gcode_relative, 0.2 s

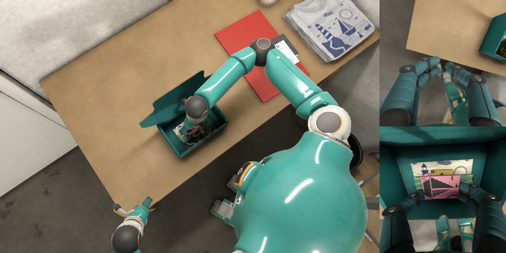R 409 -81 71, 0 -1 -100, -33 -94 0, 65, tips 0 -44 145, 12 38 147, -12 38 146. L 382 270 150, 18 -25 -95, -6 -97 24, 10, tips 0 14 145, 12 -13 147, -12 -12 147. Base. Camera 271 154 1112, 14 -21 -97, -82 -57 0

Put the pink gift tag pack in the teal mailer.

T1 G91 G1 X0.2 Y0.2 Z-18.1 A0.0 B0.0 C0.0 S50.6
T2 G91 G1 X0.0 Y0.0 Z0.0 A0.0 B0.0 C0.0 S9.9
